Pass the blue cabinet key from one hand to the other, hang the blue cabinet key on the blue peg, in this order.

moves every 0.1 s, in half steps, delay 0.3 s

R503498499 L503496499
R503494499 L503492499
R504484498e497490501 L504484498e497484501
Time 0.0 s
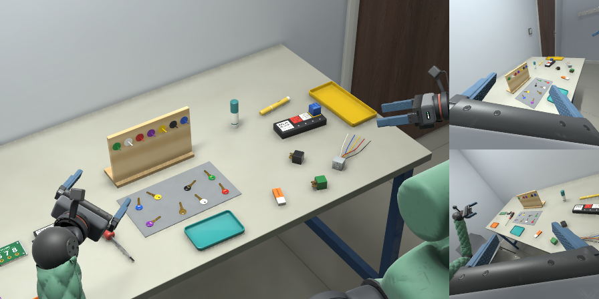C539 R587777621406529519528531591110e706866610 L427772555529512595585542468110e435859423

R504472498e497476498 L504470498e500472500
R504458498e498464496 L504456498e500458500
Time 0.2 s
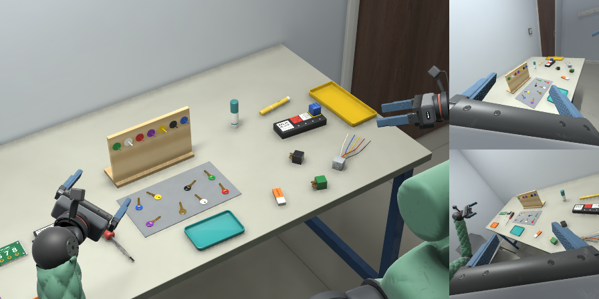C539 R587777621406529519528531591110e706866610 L427772555529512595585542468110e435859423

R504450498e496456502 L504448498e496450502
R503442499e495448509 L503442499e492446502
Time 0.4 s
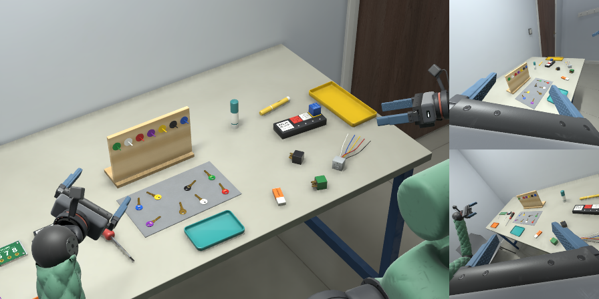C539 R587776621406530519528531591110e706866611 L427771555529512595585541468110e435858423

R503444499e493450508 L503444499e493446503
R503448499e496454502 L503448499e496448502
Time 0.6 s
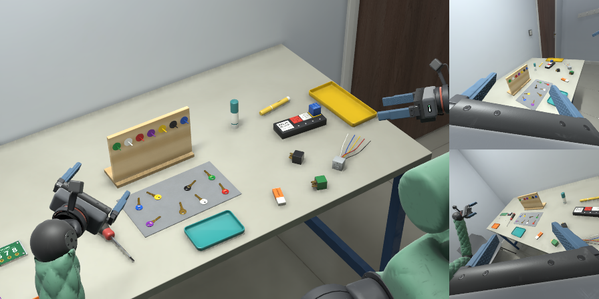C539 R587771621406529519528531591110e706862611 L427766555529512595585542468110e435854423

R503454499e497460498 L502452497e499454502
R503456499e498460499 L502452497e499454502
